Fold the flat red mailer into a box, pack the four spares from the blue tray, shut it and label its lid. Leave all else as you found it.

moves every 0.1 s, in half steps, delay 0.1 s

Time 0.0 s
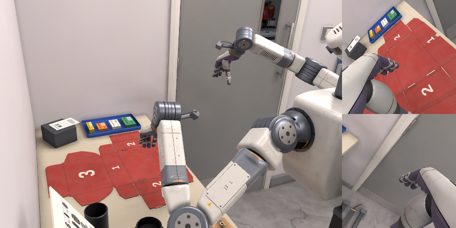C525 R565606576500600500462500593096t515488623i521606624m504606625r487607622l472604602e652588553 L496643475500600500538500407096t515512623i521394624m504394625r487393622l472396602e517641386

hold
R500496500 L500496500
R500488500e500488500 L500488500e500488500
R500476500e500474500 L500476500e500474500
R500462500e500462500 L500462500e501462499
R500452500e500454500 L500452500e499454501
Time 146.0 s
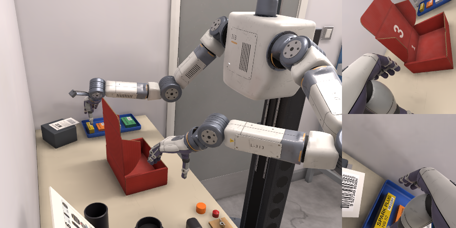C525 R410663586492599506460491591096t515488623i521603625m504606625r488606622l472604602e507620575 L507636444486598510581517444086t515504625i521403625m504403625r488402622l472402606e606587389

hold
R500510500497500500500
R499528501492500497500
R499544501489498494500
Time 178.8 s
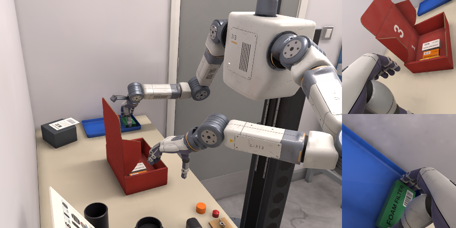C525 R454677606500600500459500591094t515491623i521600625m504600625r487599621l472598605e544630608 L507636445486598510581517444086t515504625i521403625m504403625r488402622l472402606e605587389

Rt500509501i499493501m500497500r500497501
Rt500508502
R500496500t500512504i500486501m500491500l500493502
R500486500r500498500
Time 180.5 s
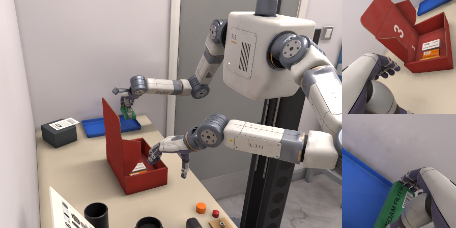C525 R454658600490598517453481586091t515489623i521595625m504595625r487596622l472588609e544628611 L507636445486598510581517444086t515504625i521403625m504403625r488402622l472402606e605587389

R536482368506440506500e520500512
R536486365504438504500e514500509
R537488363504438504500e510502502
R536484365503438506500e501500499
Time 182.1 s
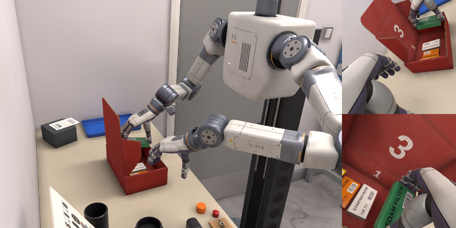C525 R473656513488599496409488460091t515489623i521595625m503595625r487596622l472588609e529627602 L507636444486598510581517444086t515504625i521403625m504403625r488402622l472402606e605587389

R489582497503498486500
R493574498504500490500
R496560499
R497542500
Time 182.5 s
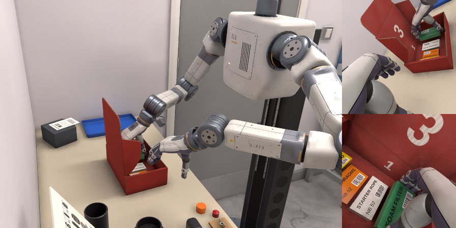C525 R469671512499600499410499456091t515489623i521595625m503595625r487596622l472588609e527628598 L507636445486598510581517444086t515504625i521403625m504403625r488402622l472402606e605587389

R499522501
hold
hold
hold
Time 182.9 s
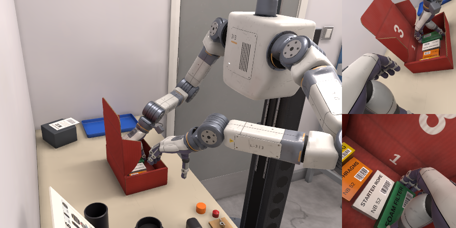C525 R469677512500600500410500456091t515489623i521595625m503595625r487596622l472588609e528629597 L507636445486598510581517444086t515504625i521403625m504403625r488402622l472402606e605587389

R500502500t499510503i500492501m501497500
Rt500503501i500497500m500499500
Rt500499500i500501500m500501500r500501500l500501500
Rt500498499i500504500m500503500r500504500
Rt500495497i500505500m500505500r500506500l501502500
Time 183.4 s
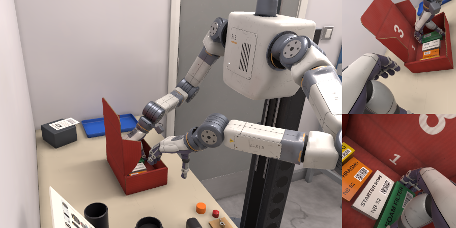C525 R469677512500600500410500456094t515487623i521595625m504596625r487596622l472589609e528629597 L507636444486598510581517444086t515504625i521403625m504403625r488402622l472402606e605587389

Rt500494496i500509499m500511500r500508500l500512495
Rt500498499i500506500m500509500r500507500l500512495
Rt500503502i500504499r500505499l500509496
Rt500505503l500506497
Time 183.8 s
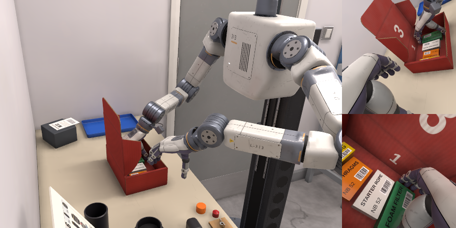C525 R469677512500600500410500456096t515482620i521605624m504606625r487605622l472599605e528629597 L507636445486598510581517444086t515504625i521403625m504403625r488402622l472402606e605587389

hold
R500496500i500501500
R500478500e489492505
R500456500
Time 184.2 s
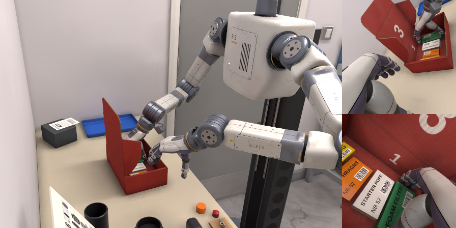C525 R469677512500600500410500456096t515486623i521606624m504607625r487607621l473604603e528629597 L507636445486598510581517444086t515504625i521403625m504403625r488402622l472402606e605587389

R501432501497500506500
R507416504494500511500
R508408506493500515500
R510410504493500515500
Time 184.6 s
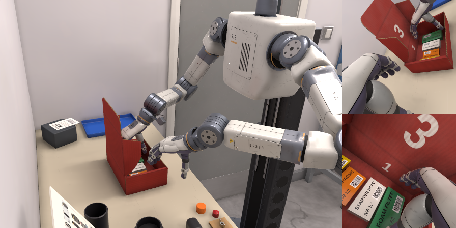C525 R469663512495600497410494456096t515487623i521607624m504607625r487607621l473604602e527626601 L507636444486598510581517444086t515504625i521403625m504403625r488402622l472402606e605587389

R507440502496500510500
hold
hold
hold
